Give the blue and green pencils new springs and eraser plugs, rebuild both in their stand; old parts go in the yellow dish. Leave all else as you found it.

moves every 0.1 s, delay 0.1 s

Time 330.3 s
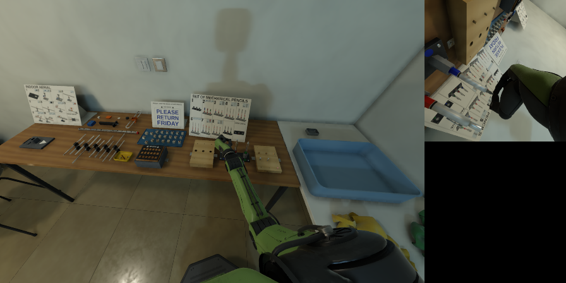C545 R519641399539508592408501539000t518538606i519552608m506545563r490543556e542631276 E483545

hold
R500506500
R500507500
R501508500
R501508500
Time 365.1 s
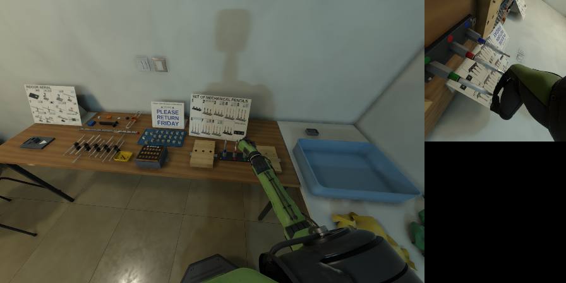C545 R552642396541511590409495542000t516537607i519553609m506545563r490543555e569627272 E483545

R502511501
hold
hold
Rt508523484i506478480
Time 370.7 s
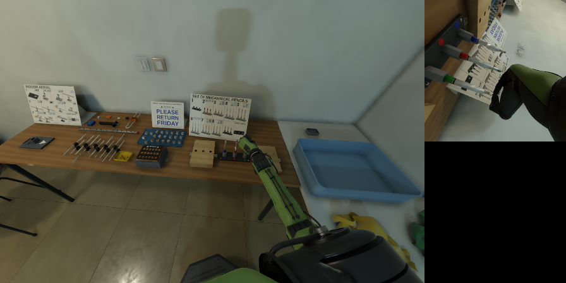C545 R552640396543521588412489546000t518537607i519553608m506544567r490541559e570626272 E483545

hold
hold
R500498500
R500496500
R500493500
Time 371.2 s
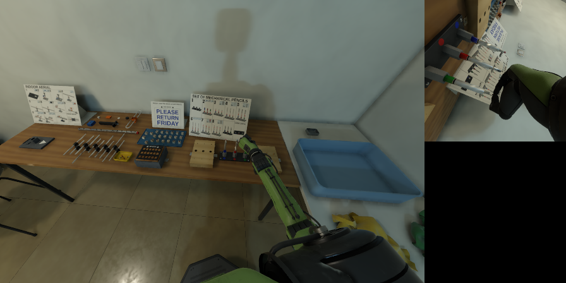C545 R552640396543521588412489546000t518537607i519553608m506544568r490541560e570626272 E483545

R501492499
R508494493500499500500t499503498
R517498485499498501500
R525501478493501505500
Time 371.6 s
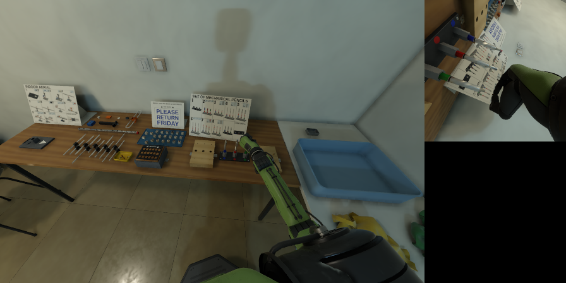C545 R553637395543521588412489546000t518537607i519553608m506544568r490541560e573625271 E483545

R528502475487506509500
R524505480483513512500
R518508486481519514500
R513511491482523515500
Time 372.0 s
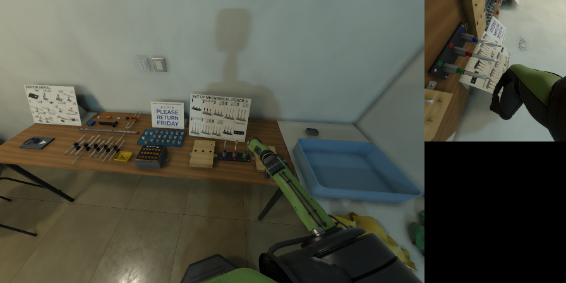C545 R564639385546540579417487555000t517537606i519553608m506544568r490541560e586619266 E483545

R510512493484524516500
R508513495486524518500
R508513496488525518500
R508513496490525518500
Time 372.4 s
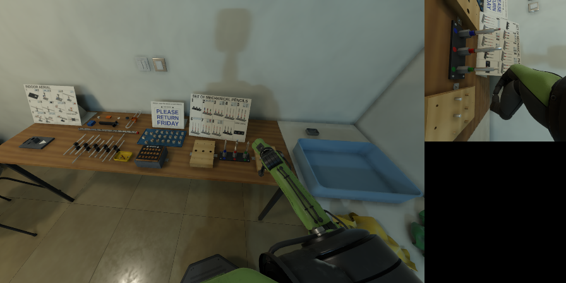C545 R569645380555568549444487582000t517537606i519553608m506544568r490541560e583620270 E483545

R508513495492525519500
R508512495494526519500
R508513495496526519500
R508513495498527519500
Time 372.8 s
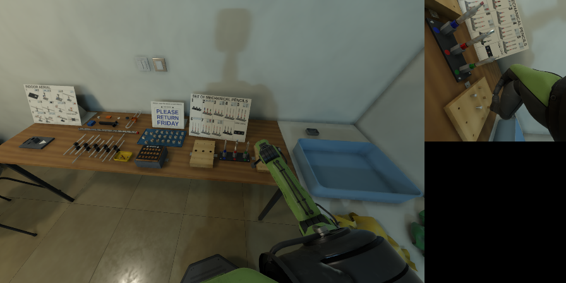C545 R572652377546587520482488598000t517537606i519553608m506544568r490541560e579621275 E483545

R508513495500527518500
R508513494502527518500
R509516493503527517500
R511520491505527517500
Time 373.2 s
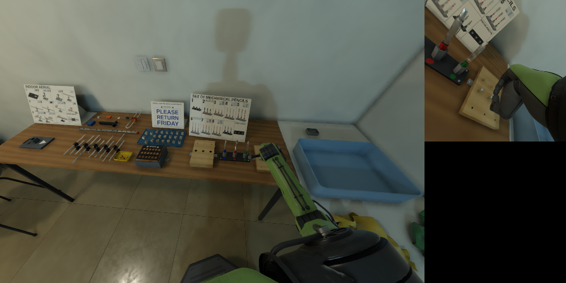C545 R574658374525597505524489596000t517537606i519553608m506544568r490541560e578620277 E483545

R512524490506524515500
R510526491505514510500
R507525493
R504520496501499501500
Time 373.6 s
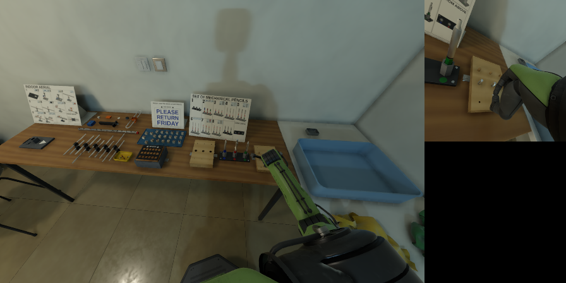C545 R578668371506600506555491583000t517537606i519553608m506544568r490541560e579621274 E483545

R502513498500498500500
R500506499
R500502500
R500500500
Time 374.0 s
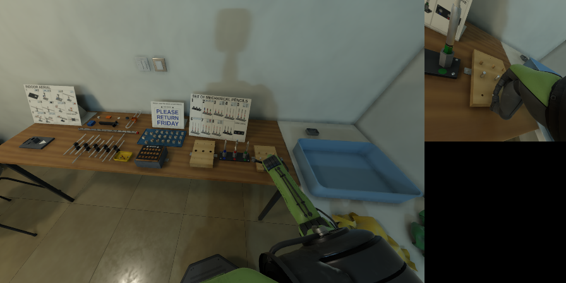C545 R579674370505600507554492584000t517537606i519553608m506544568r490541560e579622272 E483545

hold
hold
hold
hold
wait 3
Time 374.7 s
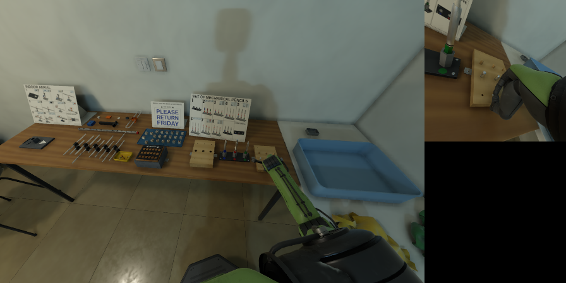C545 R579674370505600507554492584000t517537606i519553608m506544568r490541560e579622273 E483545

R500502501500499500500
R500504501
R500505500500499500500
R499505500
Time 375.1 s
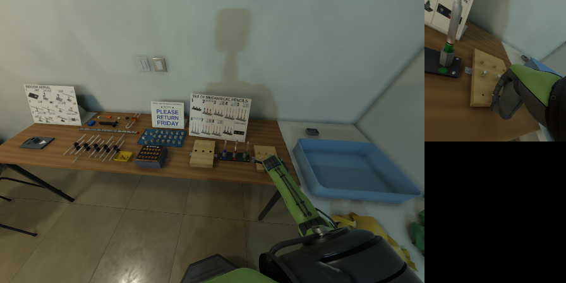C545 R579675370505600507553492584000t517537606i519553608m506544568r490541560e578622273 E483545

R499504500500499500500
R500503500
hold
Rt500502499i500498499
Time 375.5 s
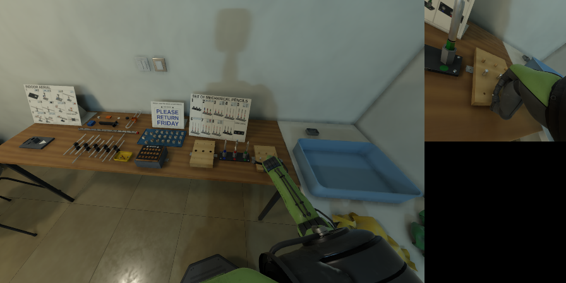C545 R579677370505600507552492585000t517537606i519553608m506544568r490541560e578622273 E483545

Rt500501500i500499500
Rt500499500i500501500
Rt500498500i500502500
Rt500496500i500504500
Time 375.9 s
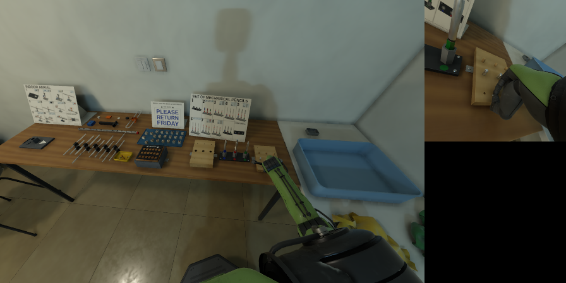C545 R579677370505600507552492585000t517537606i519553609m506544568r490541560e578622273 E483545

Rt500493501i499509500m500500502r500500502
Rt501496500i499508499m500500504r500499504
Rm500500505r500499504
Rm500500504r500499504
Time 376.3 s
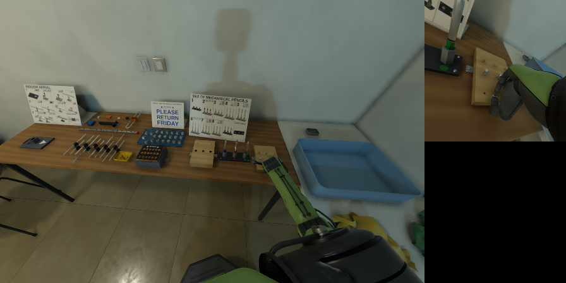C545 R579677370505600507552492585006t517531607i518562608m506544570r490541563e578622273 E483545

hold
hold
Rm500500501
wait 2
R501499499
R503499499500501500500
R504500499
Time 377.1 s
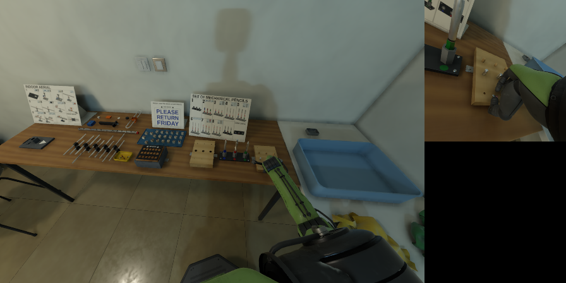C545 R580677370505600507552492585006t518531606i518563608m506543574r490540566e578622272 E483545

R504501500500501500500
R502501500
hold
R500500500
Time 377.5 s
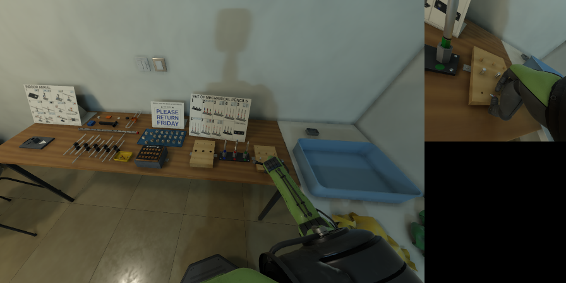C545 R581677370505600507554492584006t518531606i518563608m506543574r490540566e579622272 E483545

Rt500504500i500496500
Rt500505500i500495500
Ri500495500
Ri501495500
Ri501495500
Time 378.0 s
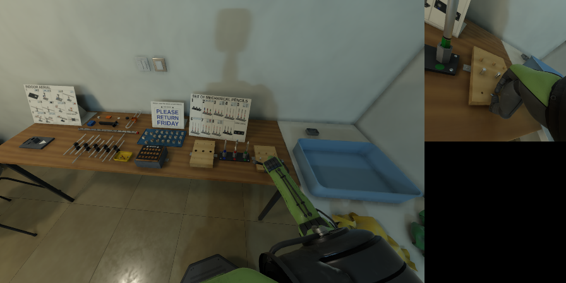C545 R581677370505600507554492584000t518536606i518558608m506543574r490540566e579622272 E483545

Rt500501500i501495500
Rt500502500i500495500
Rt500503500
Rt500499499i500499499
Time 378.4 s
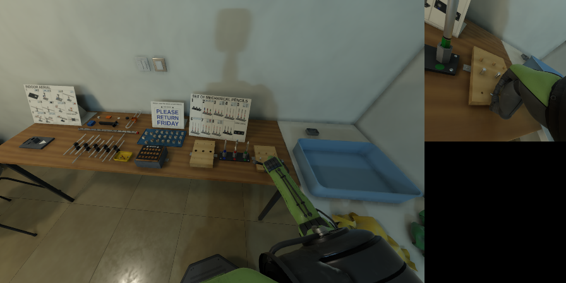C545 R581677370505600507554491584000t518537607i519553609m507543574r490540566e579622272 E483545

Rt501502498i501497497m500500498r500500498
Rm500500497r500500497
Rt500504498i500496498m500500497
Rm500500497r500500497
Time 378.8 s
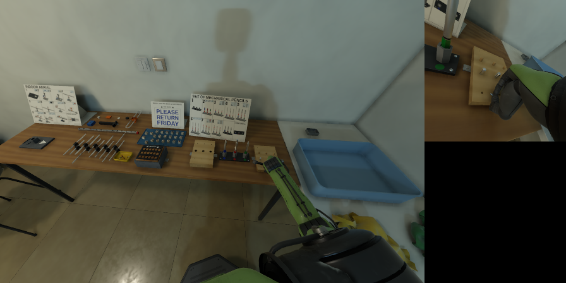C545 R581677370505600507554491584000t518536606i519552607m507544572r490540564e579622272 E483545

Rm500500497r500500497
Ri501496498m500500497
Rm500500497r500501497
hold
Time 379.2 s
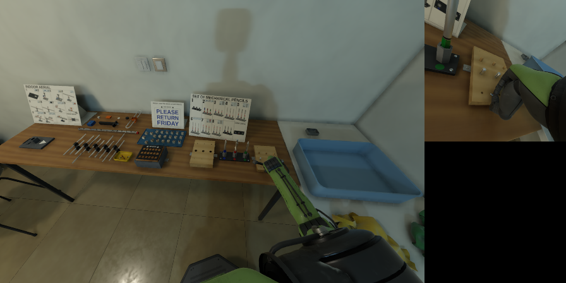C545 R581677370505600507554491584000t518536606i519552608m507544568r490540560e579622272 E483545

Rm500500497r500501498
R500498500
R500497500m500501498r500501499
R500495500500501500500
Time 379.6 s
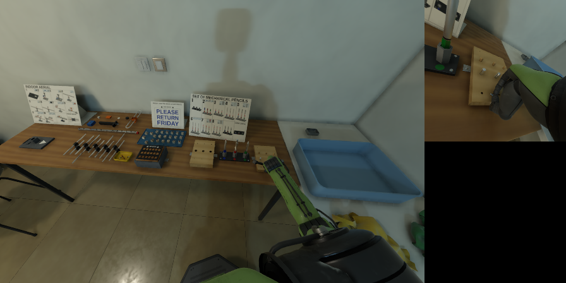C545 R581677370505600507554491584000t518536606i519552608m507544565r490541558e579622272 E483545

R500492500500502500500
R500490500500503500500
R499489500500503500500
hold
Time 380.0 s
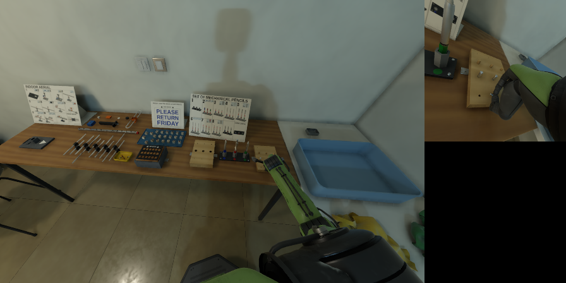C545 R581674370505600507556491582000t518536606i519552608m507545565r490542558e580621273 E483545

R500498500
hold
hold
R498492500500502500500t501507496i501493496
R497483502t501512494i502490493
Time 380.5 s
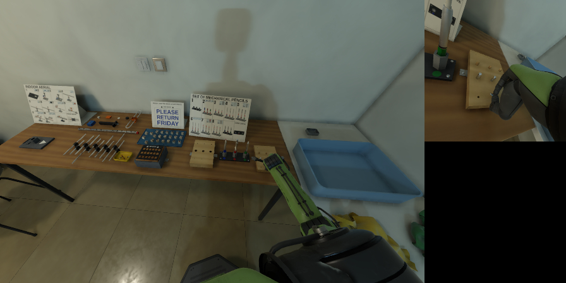C545 R581672370505600507557491582000t518536606i519552608m507545565r490542558e580621273 E483545

R493475507497496495500t501513493i502488492m500500499r500501499
R490472510494488491500
R489475512492481487500
R491481511492476485500i502488492m500500499r500500499
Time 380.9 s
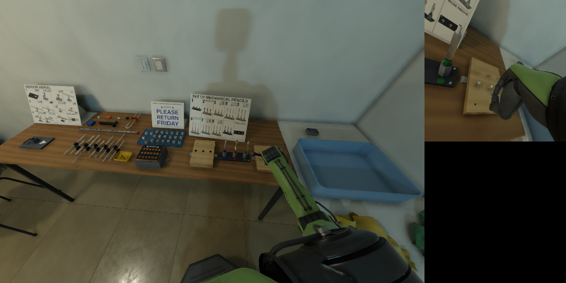C545 R578662372514599503548491587000t518537607i520552608m507545564r490543557e579620277 E483545

R492486509493473483500
R492488508495472483500
R492489508497472483500
R492489508499473483500
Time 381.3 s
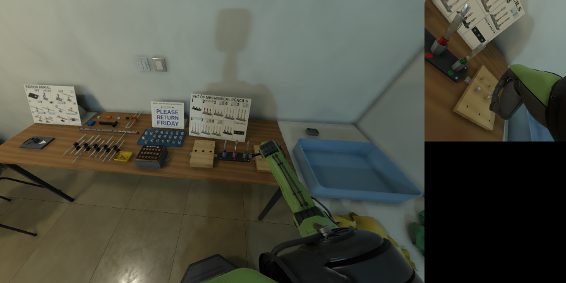C545 R576655377536593504509493599000t518537607i519552608m507545563r490543556e577620280 E483545

R491489507501473482500
R491489505502473482500
R491490505504474481500
R491490505506475481500
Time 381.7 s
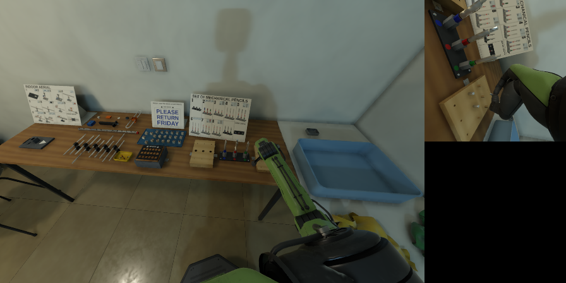C545 R573650380555580523468494595000t518537607i519552608m507545563r490543556e577621278 E483545

R491490504508475482500
R490490504510475482500
R489490505512476482500
R489491505514477483500
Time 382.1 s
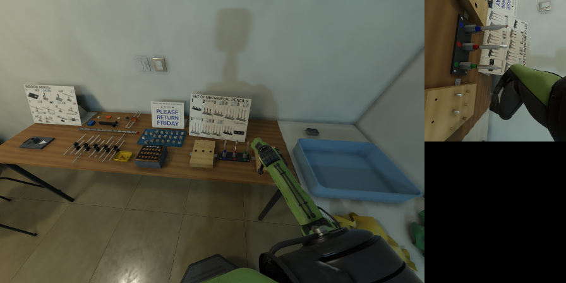C545 R569645383560559554435496576000t518537607i519552608m507545563r490543556e580621272 E483545

R488493506516477484500
R486494507518478484500
R482495511520481485500
R478497514520485487500
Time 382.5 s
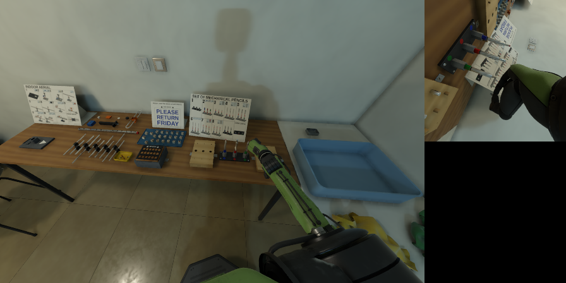C545 R563641387548529583414500551000t518537607i519552608m507545563r490543556e583621267 E483545

R476499516515492491500
R478500516508498495500
R483499513
R489499508
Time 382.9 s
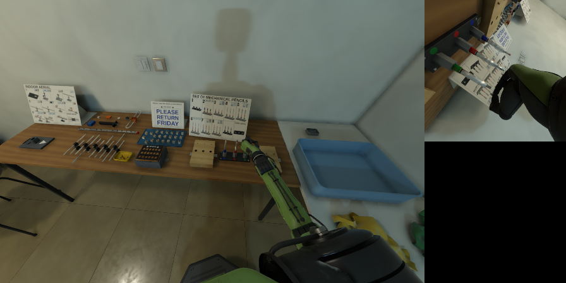C545 R554640394542508590409502542000t518537607i519552608m507545563r490543556e573626270 E483545

R495500503500501500500
hold
hold
hold
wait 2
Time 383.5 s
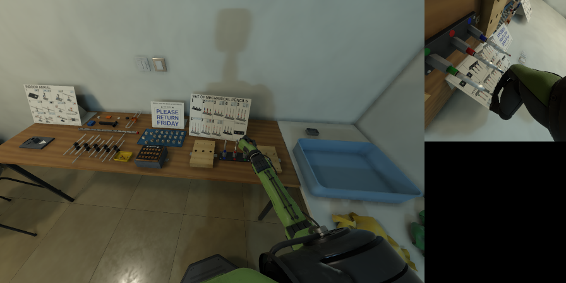C545 R552640396543508590410502543000t518537607i519552608m507545563r490543556e570627272 E483545

hold
R500500500500500500500
Rt501516490i503486490
R500500500502499501500t503523484i505480483
R500500499504497502500t503524483i505479482
R500501498505497503500i505478482
R500502498505497503500t503524482
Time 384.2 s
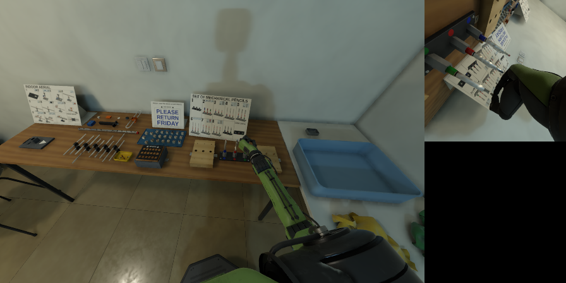C545 R552639396541506591409499541000t518537607i519552608m507545563r490543556e570627271 E483545

R500501499505498502500
R500501500503498501500
hold
hold
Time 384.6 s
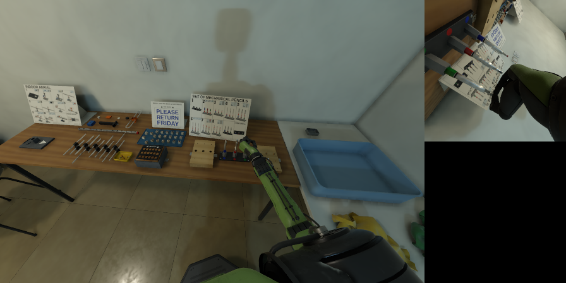C545 R552640395538502593408494538000t518537607i519552608m507545563r490543556e570627271 E483545

R500500500500500500500
hold
hold
hold
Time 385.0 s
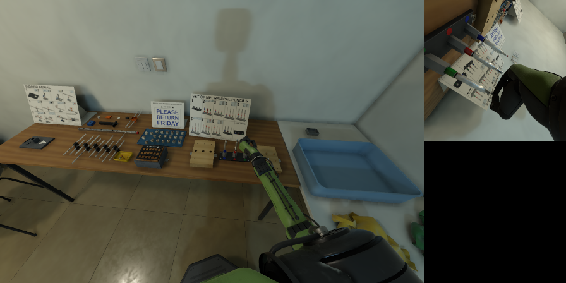C545 R552640395537501593407493537000t517538606i519552609m507545563r490543556e570627271 E483545

hold
hold
hold
hold
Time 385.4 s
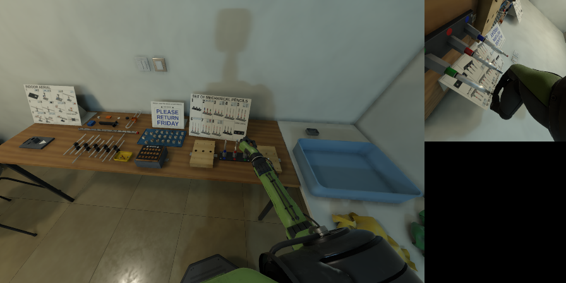C545 R552640395537501593407493537000t517538606i519552609m507545563r490543556e570627271 E483545

R500500501
R500501501
hold
R500502500
